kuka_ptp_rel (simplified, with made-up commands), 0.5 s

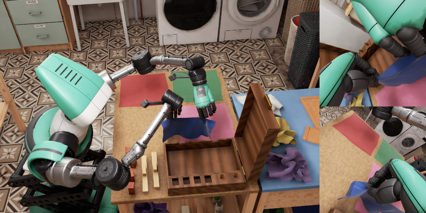R joints 132 16 -75 73 124 -84 -39, 534 75 154, 3 1 -100, -23 97 0, 0, tips 12 41 123, 21 49 125, 3 51 126, -12 47 122, -28 49 109. L joints 135 34 -83 68 114 -77 -42, 676 105 153, 22 5 -97, -23 97 0, 0, tips 16 -48 125, 23 -58 128, 5 -45 123, -12 -47 122, -28 -49 110. Torso joints 55. Base. Camera 710 -892 1171, -15 70 -70, 98 18 -4

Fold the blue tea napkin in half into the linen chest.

R: PTP_REL {A1 0.64, A2 -4.35, A3 -1.83, A4 -11.49, A5 0.07, A6 -2.29, A7 -8.15}
L: PTP_REL {A1 -0.96, A2 -5.78, A3 0.11, A4 -10.88, A5 -1.98, A6 0.59, A7 -5.79}
